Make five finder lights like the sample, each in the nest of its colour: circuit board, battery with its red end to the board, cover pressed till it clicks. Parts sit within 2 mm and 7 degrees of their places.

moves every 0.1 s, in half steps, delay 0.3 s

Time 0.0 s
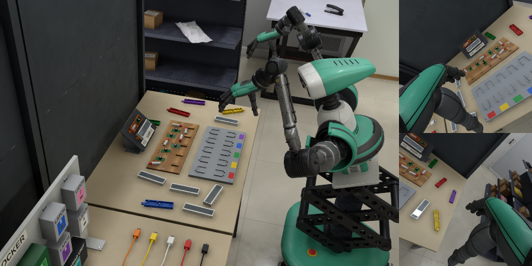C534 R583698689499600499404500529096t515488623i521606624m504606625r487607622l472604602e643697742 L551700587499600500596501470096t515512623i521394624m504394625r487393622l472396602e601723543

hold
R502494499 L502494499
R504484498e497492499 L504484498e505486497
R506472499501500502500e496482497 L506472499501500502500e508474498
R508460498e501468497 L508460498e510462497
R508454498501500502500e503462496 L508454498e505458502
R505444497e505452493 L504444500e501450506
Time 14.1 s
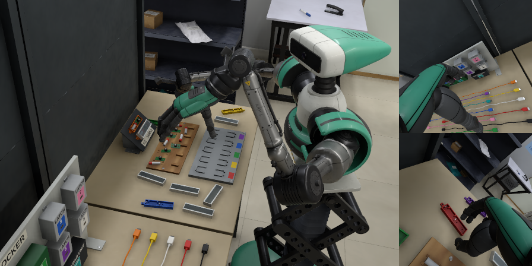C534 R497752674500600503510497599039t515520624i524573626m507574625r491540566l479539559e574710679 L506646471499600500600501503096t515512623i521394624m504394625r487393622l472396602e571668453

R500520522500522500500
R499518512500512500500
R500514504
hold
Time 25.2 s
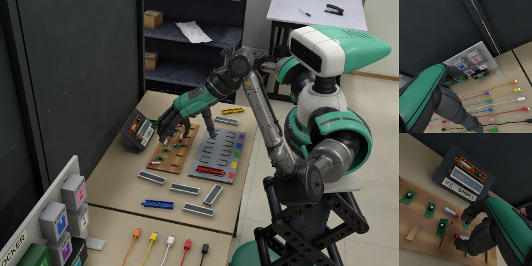C534 R494755629497600500412497548039t515520625i523574625m507574625r490540566l478539560e575705682 L506646471499600500600501503096t515512623i521394624m504394625r487393622l472396602e571668453

R460498558502564499500e460508469
R460500558503564501500
R460500558503562501500
R458498559500562500500
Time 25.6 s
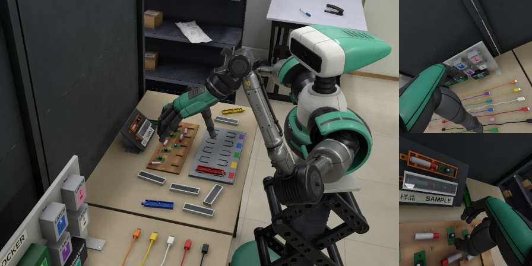C534 R487755640498600501437498578039t515520625i523574625m507574625r490540566l478539560e569707677 L506646471499600500600501503096t515512623i521394624m504394625r487393622l472396602e571668453

R460498560500562500500
R462500554502558499500
R468504547503550501500
R472506538503540501500
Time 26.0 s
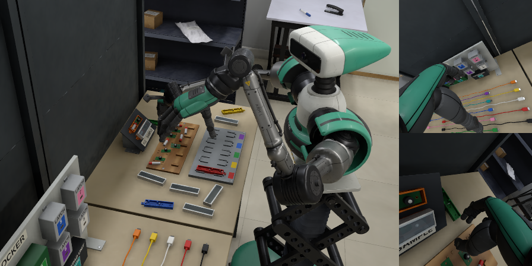C534 R478755653499600501483499598039t515520625i523574625m507574625r490540566l478539560e559709667 L506645471499600500600501503096t515512623i521394624m504394625r487393622l472396602e571668453

R478508531501532502500
R487512520500520500500
R495514512500510500500
R498510505
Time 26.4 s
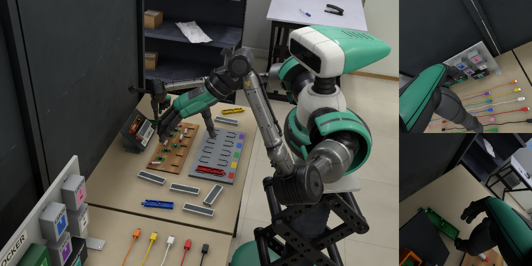C534 R472757661500600502511498599039t515520625i523574625m507574625r490540566l478539560e553709660 L506646471499600500600501503096t515512623i521394624m504394625r487393622l472396602e571668453

hold
R502500499
hold
R500500500
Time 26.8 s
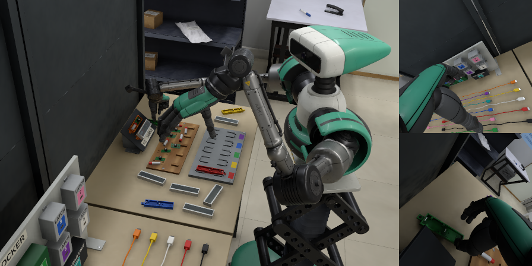C534 R471759663500600502518498598039t515520625i523574625m507574625r490540566l478539560e550708655 L506646471499600500600501503096t515512623i521394624m504394625r487393622l472396602e571668453

R500506500503500501500
R500512500
R502516499503500501500
R502516499
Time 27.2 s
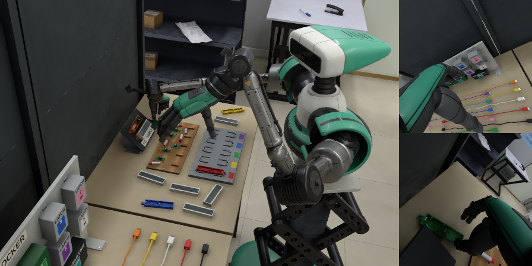C534 R471759663500600502518498598039t515520625i523574625m507574625r490540566l478539560e550708655 L506646471499600500600501503096t515512623i521394624m504394625r487393622l472396602e571668453

R502512499
R501506502
R502502504
R504502507
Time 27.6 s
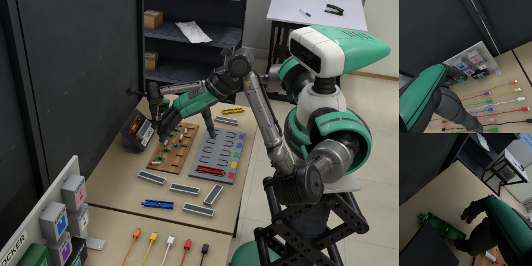C534 R471762663500600504518497598039t515520625i523574625m507574625r490540566l478539560e550710655 L506646471499600500600501503096t515512623i521394624m504394625r487393622l472396602e571668453

R506502513e506494513
R509502518t500501499
R512500523
R513502522t499501499
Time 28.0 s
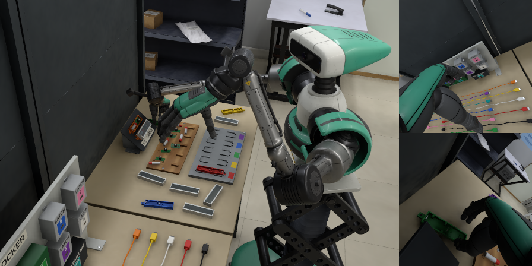C534 R472763664500600503518497598040t515519625i523574625m507574625r490540566l478539560e551710655 L506646471499600500600501503096t515512623i521394624m504394625r487393622l472396602e571668453

R512500523
R510500520t499500500
R507500514
R504498509t500500501
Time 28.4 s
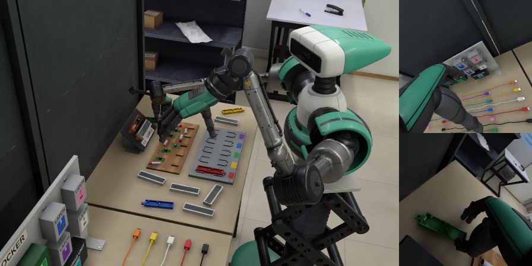C534 R474763668500600503518497598039t515520624i523574625m507574625r490540566l478539560e553709659 L506646471499600500600501503096t515512623i521394624m504394625r487393622l472396602e571668453

R502492504
R498486501
R485486496
R471490492
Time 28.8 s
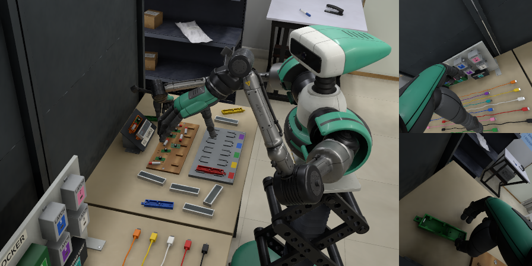C534 R475762671500600503518497598039t515520624i523574625m507574625r490540566l478539560e554709661 L506646471499600500600501503096t515512623i521394624m504394625r487393622l472396602e571668453

R462494490
R462496492
R477498494
R492498497
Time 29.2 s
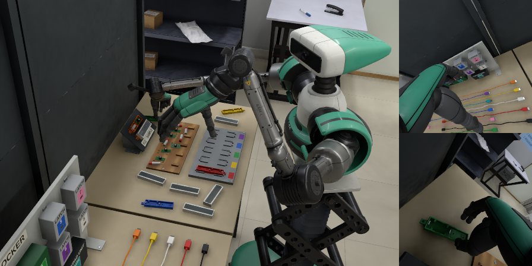C534 R471760670500600503518497598039t515520625i523574625m507574625r490540566l478539560e552708659 L506645471499600500600501503096t515512623i521394624m504394625r487393622l472396602e571668453

R500500500
hold
hold
R499502498500492500500
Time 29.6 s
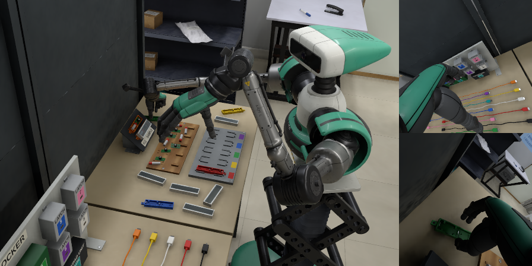C534 R467760669500600503518497598039t515520625i523574625m507574625r490540566l478539560e548706653 L505646471499600500600501503096t515512623i521394624m504394625r487393622l472396602e571668453

R498504496498484501500
R499508498498482501500
R500512500500486500500
R500516500500492500500
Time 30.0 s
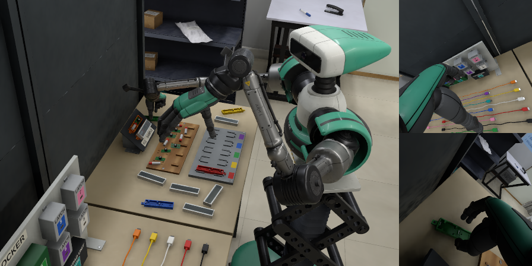C534 R467760669500600503514497599039t515520625i523574625m507574625r490540566l478539560e548707653 L506646471499600500600501503096t515512623i521394624m504394625r487393622l472396602e571668453

R500518500t500503500i500498500m500497500
R498516501t500509500i500492500m500491500
R500512500t500513500i500488500m500488500
Rt500512500i500488500m500487500
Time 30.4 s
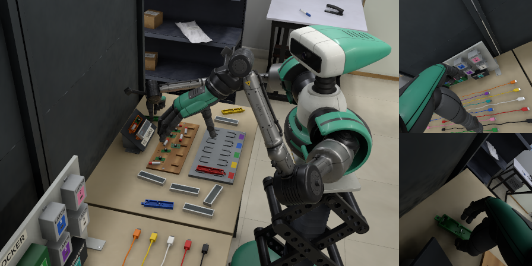C534 R467763668499600503506497600039t515520625i523574625m507574625r490540566l478539560e550708656 L506646471499600500600501503096t515512623i521394624m504394625r487393622l472396602e571668453

Rt501503499i500499500m500498499
Rt501507498i500500499m499498498r500500499l501501499
Rt501512496i499498498m499497497r500500497l501500497
hold
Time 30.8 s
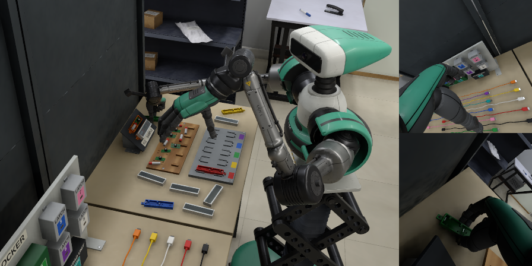C534 R467764668499600503506497600022t515527626i524564626m507564627r490540566l478539560e550709655 L506646471499600500600501503096t515512623i521394624m504394625r487393622l472396602e571668453

Rt501513497i499494499m500494498r500500497l501500497
Rt500512497r500500497l501501497
Rm500493498
Rr500500497l500500498
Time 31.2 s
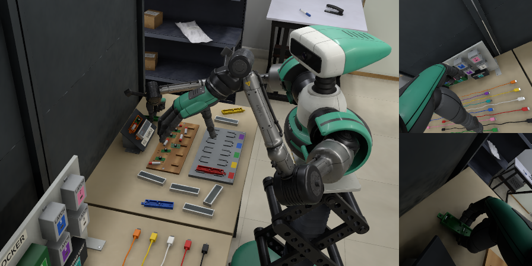C534 R467765668499600503506498600022t515528624i523566625m506565625r490540563l479539557e550709655 L506646471499600500600501503096t515512623i521394624m504394625r487393622l472396602e571668453

Rr500501497l500500498
R500496500
R498486501r500501498l500501498
R497472499
R500462500
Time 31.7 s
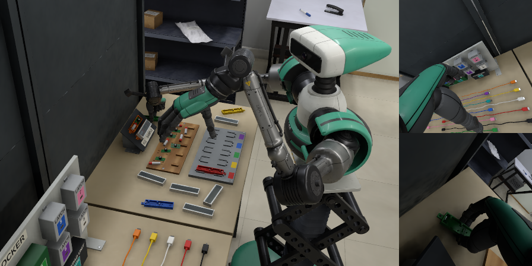C534 R467765668499600503506497600022t515528624i523565626m507564625r490540559l479540553e550709655 L506646471499600500600501503096t515512623i521394624m504394625r487393622l472396602e571668453

R500462500r500501499l500501499
R500472500
R500484500
Rr499501499
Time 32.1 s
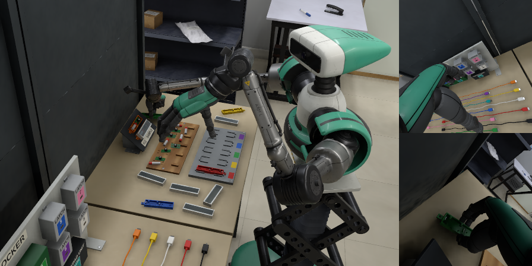C534 R466760668499600503506497600022t515528624i523565626m507565626r490541557l479541552e550708656 L505646471499600500600501503096t515512623i521394624m504394625r487393622l472396602e571668453

hold
hold
B500499499
B497494490
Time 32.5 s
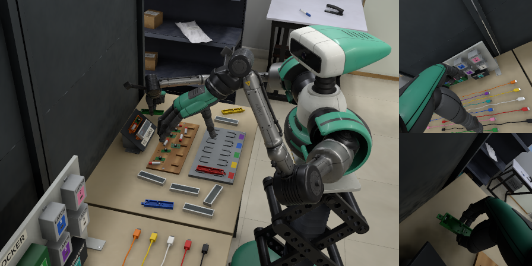C534 R466756668499600503506497600022t515528624i523565626m507565626r490542556l478542551e550706657 L506646471499600500600501503096t515512623i521394624m504394625r487393622l472396602e571668453

B492485473
B486475455
B482467442
R505502511 B480463436
B480464437
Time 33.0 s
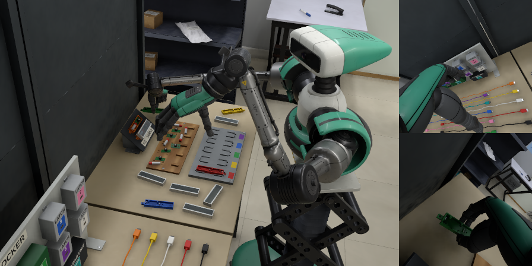C534 R470756674499600504509497600022t515528624i523565626m507565626r490542556l478542551e554706661 L503646475500600501600500500096t515512623i521394624m504394625r487393622l472396602e569668457

B483470446
B488479461
B494490480
hold
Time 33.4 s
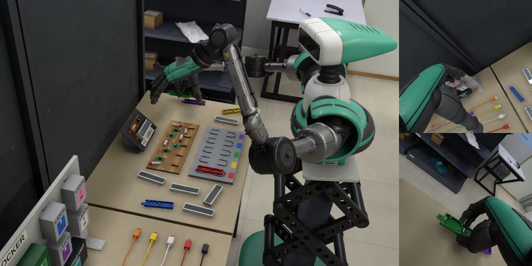C534 R500757715500600503526498597022t515528624i523565626m507565626r490542556l478542551e579706686 L498645514499600500598501482096t515512623i521394624m504394625r487393622l472396602e559668482

hold
hold
hold
hold
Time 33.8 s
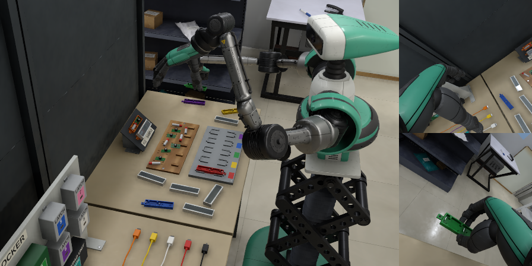C534 R514756729499600503533498594022t515528624i523565626m507565626r490542556l478542551e591706694 L498645529499600500597501475096t515512623i521394624m504394625r487393622l472396602e556668492

hold
hold
Rt499511497r500501500
hold
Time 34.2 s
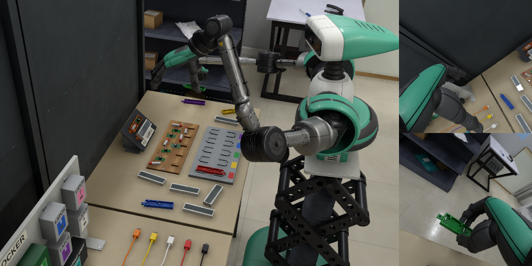C534 R513757728500600503533497594022t515528624i523565626m507565626r490542556l478542551e591706694 L497645528499600500597501475096t515512623i521394624m504394625r487393622l472396602e556668492

hold
R503500496500496500500
R504500489500490500500
R505500478500482500500
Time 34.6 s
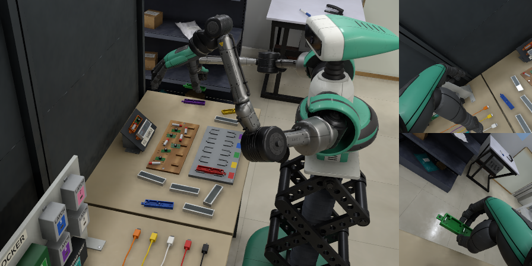C534 R513756728500600503533497594022t513528624i523565625m507565626r490543556l478542551e591706694 L497646527499600500597501475096t515512623i521394624m504394625r487393622l472396602e556668492

R507498465500474500500t502512497
R510498453500464500500
R513500445500454500500
R515500435498446501500
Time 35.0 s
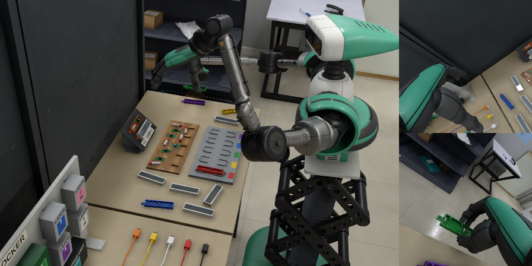C534 R514756726499600503527497596022t513528624i523565625m507565626r490543556l478542551e593707696 L497646528499600500597501475096t515512623i521394624m504394625r487393622l472396602e556668492

R517500427497440499500
R517500422499438498500
R516500420500438500500e545490527
R515498423498438501500
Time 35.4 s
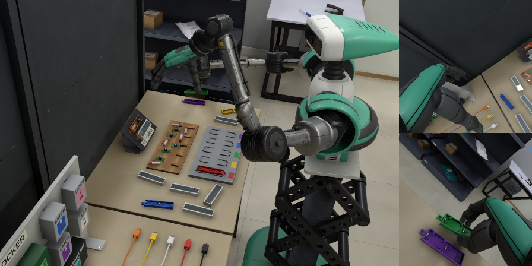C534 R516756715498600503496496600022t514528624i523565625m507565626r490543556l478542551e603709702 L497646528499600500597501475096t515512623i521394624m504394625r487393622l472396602e556668492

R515498423497438499500
R515500423497438499500
R515500423500438500500
R516500425500438500500
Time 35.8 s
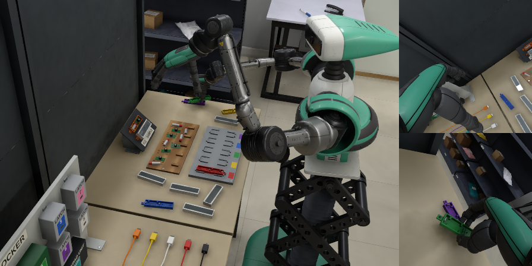C534 R519756699497600503454496589022t514528624i523565625m507565626r490543556l478542551e612708707 L497646527499600500597501475096t515512623i521394624m504394625r487393622l472396602e556668492

R515498423498438501500
R515498423498436501500
R515498423498436501500
R516500425498438501500e510488506
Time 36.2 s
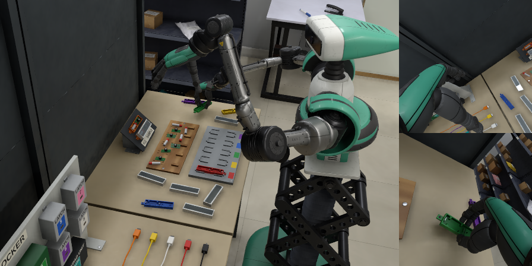C534 R522756681496600502417496556022t514528624i523565625m507565626r490543556l478542551e620706711 L497646528499600500597501475096t515512623i521394624m504394625r487393622l472396602e556668492

R515500426497438499500e502488504
R514498424499438498500
R514498424500438500500
R515498423498438501500
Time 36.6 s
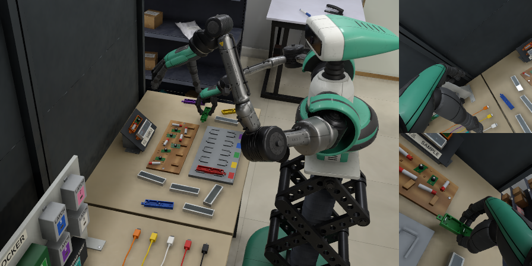C534 R525756667495600500402496520022t514528624i523565625m507565626r490543556l478542551e622705712 L498646528499600500597501475096t515512623i521394624m504394625r487393622l472396602e556668492

R515498423498438501500
R514498424500438500500
R514498424500438500500
R515500426499436498500
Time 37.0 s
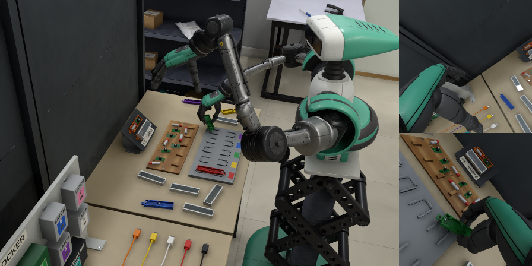C534 R528756650496600498404496471022t514528624i523565625m507565626r490543556l478542551e619705711 L497646528499600500597501475096t515512623i521394624m504394625r487393622l472396602e556668492

R516500425499436498500
R514498424498438501500
R514498424498438501500e447508470
R513500431500442500500
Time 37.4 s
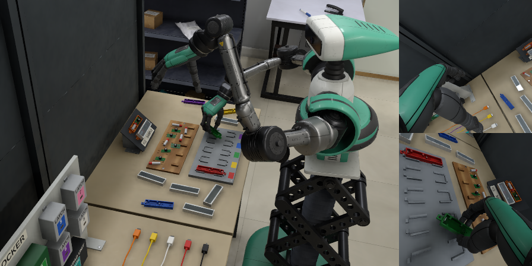C534 R531756636498600497423496437022t514528624i523565625m507565626r490543556l478542551e614706709 L497646528499600500597501475096t515512623i521394624m504394625r487393622l472396602e556668492

R513502440500450500500
R511504450500460500500
R507506461500468500500
R504510476500480500500
